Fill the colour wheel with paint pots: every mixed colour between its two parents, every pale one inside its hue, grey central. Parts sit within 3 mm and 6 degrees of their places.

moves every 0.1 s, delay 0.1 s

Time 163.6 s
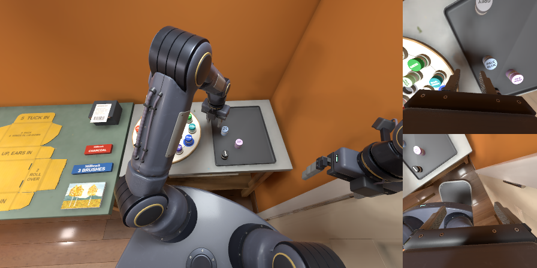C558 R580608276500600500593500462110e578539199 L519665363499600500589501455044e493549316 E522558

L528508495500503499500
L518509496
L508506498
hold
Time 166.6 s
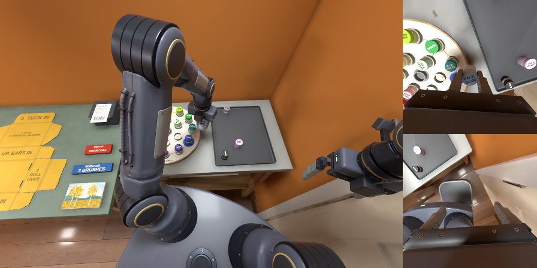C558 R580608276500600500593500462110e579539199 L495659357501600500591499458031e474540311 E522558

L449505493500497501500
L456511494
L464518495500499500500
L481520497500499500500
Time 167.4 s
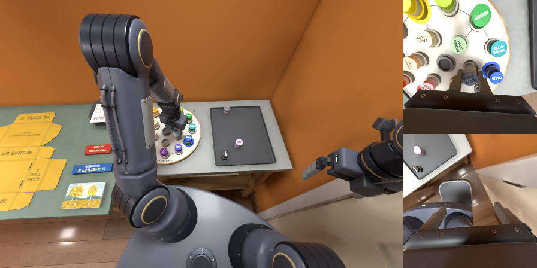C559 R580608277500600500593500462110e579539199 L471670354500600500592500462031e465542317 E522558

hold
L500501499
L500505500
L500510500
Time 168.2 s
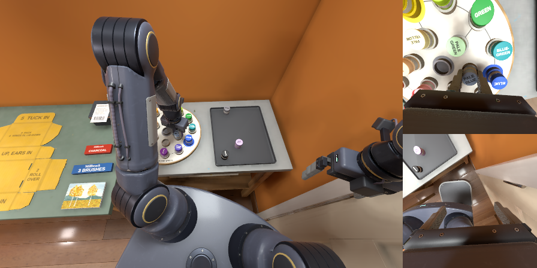C558 R580608277500600500593500462110e579539199 L471674354500600500592500462035e467545321 E522558

hold
hold
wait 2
L500484499
L504470498e499483475
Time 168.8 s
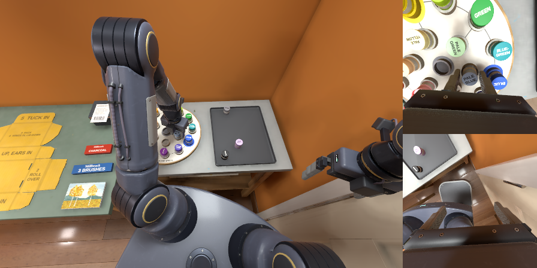C559 R580608276500600500593500462110e579539199 L471672354500600500592500461044e466543319 E522558

L522472495500502500500
L542483493500504500500
L552493492500506500500
L554498491500507500500
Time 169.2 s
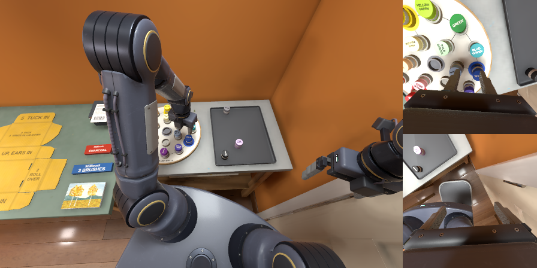C558 R580608277500600500593500462110e579539199 L486664352500600500590500457044e473539311 E522558

L555499491500508500500
L555499490500508500500
L555499490500508500500
L554500491500508499500
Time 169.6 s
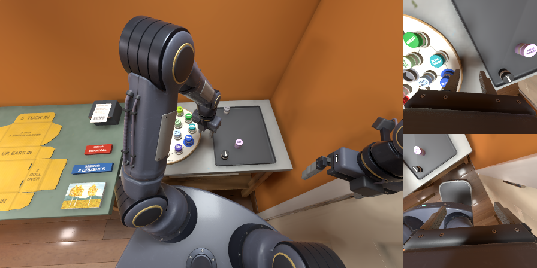C558 R580608277500600500593500462110e578539199 L511663348499600500584501446044e486542309 E522558

L554501491500508499500
L554501491500508499500
L550503492500506500500e531513494
L541506493500504500500e528513495
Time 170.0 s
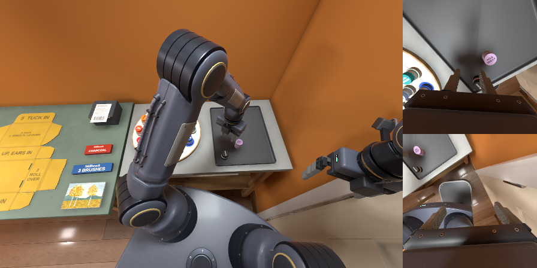C558 R580608277500600500593500462110e578539199 L534664345499600500578500437044e499547307 E522558

L531509494500503499500
L519509497
L508506499
hold
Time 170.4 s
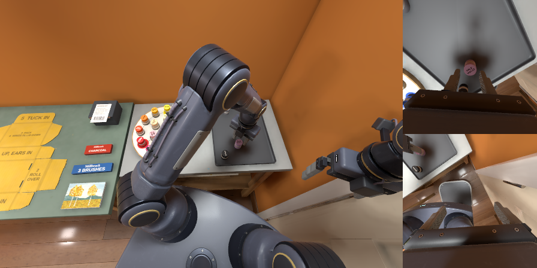C558 R580608276500600500593500462110e578539199 L544668343500600500576500435044e506551307 E522558

hold
hold
hold
hold
L499506499
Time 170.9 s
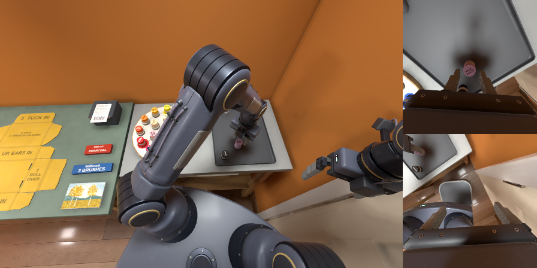C558 R580608276500600500593500462110e578539199 L544668343500600500576500435044e506551307 E522558

L499513499
L499518499
L499520500501501500479
L499515499
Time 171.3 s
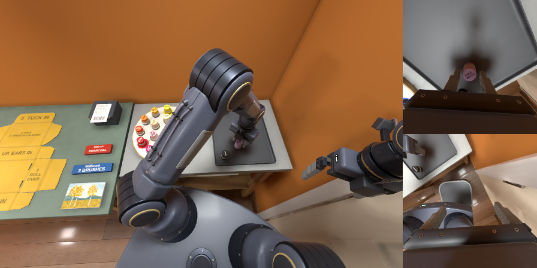C558 R580608277500600500593500462110e578539199 L544676343500600500576500435044e509555309 E522558

L499507499500500500500
hold
hold
L499499500500500500490
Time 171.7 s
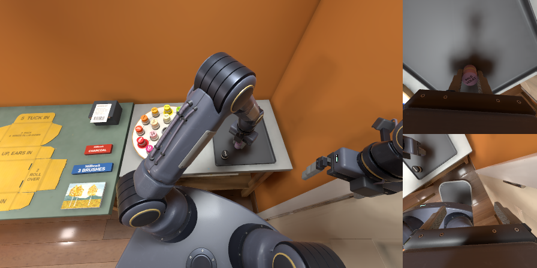C558 R580608276500600500593500462110e578539199 L543678343500600500576500435031e510556310 E522558

L499499500500500500490
L499499500500500500490
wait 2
L499486499
L498472499
L490463499500499500500
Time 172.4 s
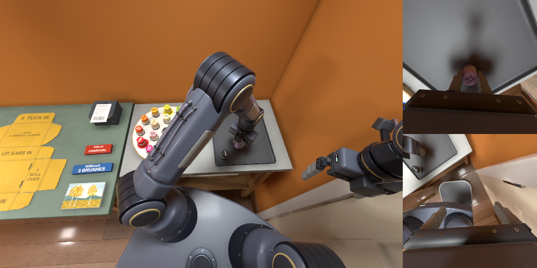C558 R580608276500600500593500462110e578539199 L543674343500600500576500435031e507553308 E522558

L479461500500497500500
L464470500500495500500
L451484501500494500500
L444494501500493500500
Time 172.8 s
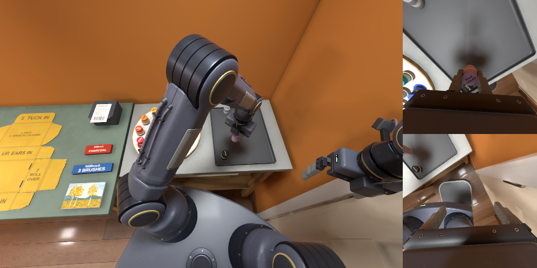C558 R580608276500600500593500462110e578539199 L532660343500600500579500439031e494542304 E522558

L443498501500492500500
L442499501500492500500
L444500501500492500500
L444500501500492501500e474493498
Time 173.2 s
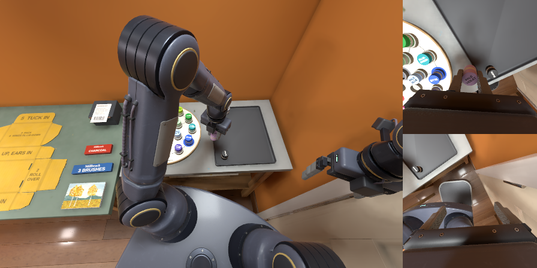C558 R580608277500600500593500462110e578539199 L507659344501600500586500449031e479537305 E522558

L444499500500492501500
L444499500500492500500
L444500501500492500500
L443501501500492501500
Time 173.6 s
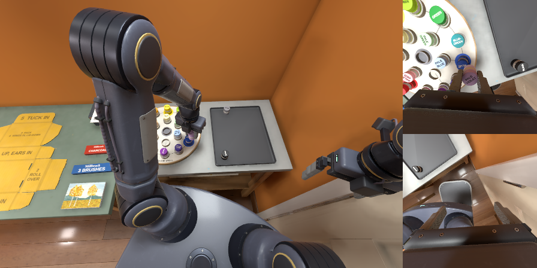C558 R580608277500600500593500462110e578539199 L483659345501600500592499460031e466535304 E522558

L446504501500493501500
L453511501500495500500
L462518500500496500500
L477521500
